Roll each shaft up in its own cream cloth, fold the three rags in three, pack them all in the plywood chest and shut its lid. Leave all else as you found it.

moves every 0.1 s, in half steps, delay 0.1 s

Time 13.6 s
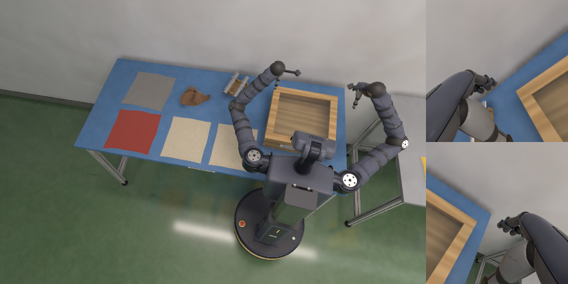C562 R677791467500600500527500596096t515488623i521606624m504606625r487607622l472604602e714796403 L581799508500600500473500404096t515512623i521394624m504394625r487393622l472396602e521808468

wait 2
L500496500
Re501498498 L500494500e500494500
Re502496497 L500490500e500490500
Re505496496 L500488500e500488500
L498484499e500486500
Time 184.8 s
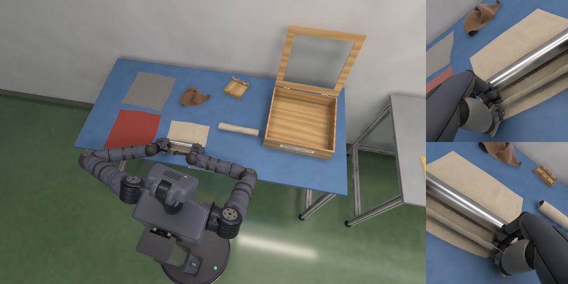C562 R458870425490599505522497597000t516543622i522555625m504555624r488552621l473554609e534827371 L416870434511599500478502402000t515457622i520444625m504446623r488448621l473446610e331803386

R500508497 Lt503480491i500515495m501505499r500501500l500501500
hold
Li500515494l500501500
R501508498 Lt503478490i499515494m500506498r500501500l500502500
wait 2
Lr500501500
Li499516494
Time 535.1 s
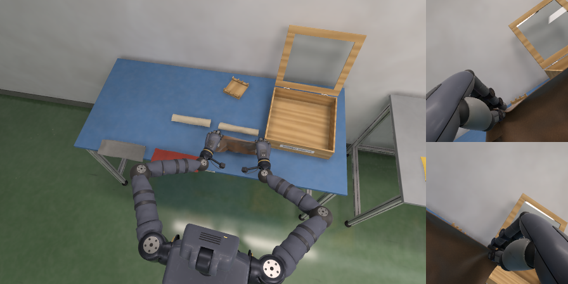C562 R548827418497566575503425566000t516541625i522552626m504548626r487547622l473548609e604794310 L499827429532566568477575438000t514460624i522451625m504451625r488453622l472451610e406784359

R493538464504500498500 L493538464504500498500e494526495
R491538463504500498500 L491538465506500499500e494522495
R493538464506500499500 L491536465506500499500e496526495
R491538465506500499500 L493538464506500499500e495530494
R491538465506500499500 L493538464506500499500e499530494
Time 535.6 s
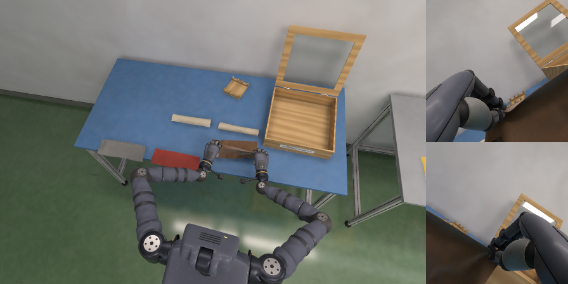C562 R546838409498563578502422563000t516541625i522552626m504548626r487547622l473548609e605802306 L497837419533563571477578442000t514460624i522451625m504451625r488453622l472451610e404792357

R493538464506500499500 L491538465504500498500e498530493
R493538464504500498500 L493538464504500498500e496530492
R490538464504500498500 L493538464506500499500e501530493
R490538464506500499500 L493538464506500499500e503530492
R491536463506500499500 L491538463506500499500e502530491
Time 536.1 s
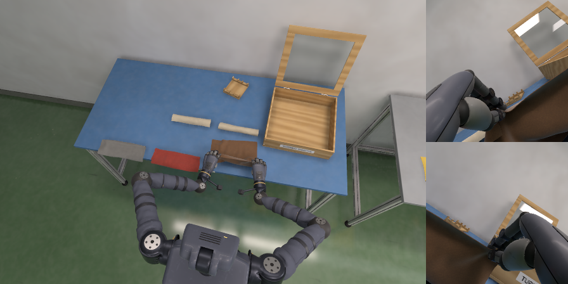C562 R544848399499559581502419559000t515541625i522552626m504548626r487547622l473548609e605809302 L495848409533559574478581446000t514460624i522451625m504451625r488453622l472451610e404800355

R493536464506500499500 L491538463507500498500e502530491
R492536461507500498500 L491534463507500498500
R491534460507500498500 L491534463507500498500
R489534461507500498500e493522489 L491534460507500498500
R489534461508500499500e492520491 L491534460507500501500
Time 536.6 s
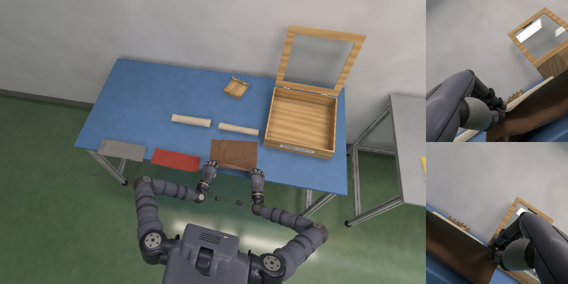C562 R542857388499554584501416554000t515541625i522551626m504548626r487547622l473548609e604816298 L493857399534553577480585451000t514460624i522451625m504451625r488453622l472451610e404808352

R491532460 L492532461506500499500
R492532458504500498500 L492532458504500498500
R492528458 L490530457
R491524460 L491524460e502518491
R494514475 L494514475
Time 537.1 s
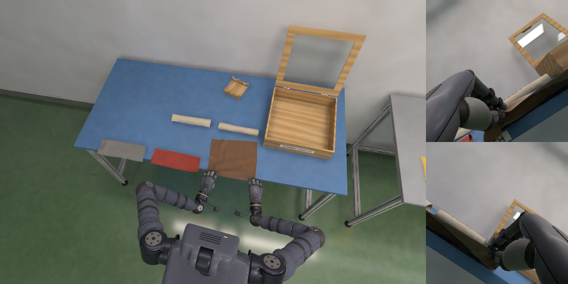C562 R540865377500550587500413550000t515541625i522551626m504548626r487547622l473548609e602821294 L490866388535550579480587454000t514460624i522451625m504451625r488453622l472451610e405816349

hold
R502502501
hold
hold
hold
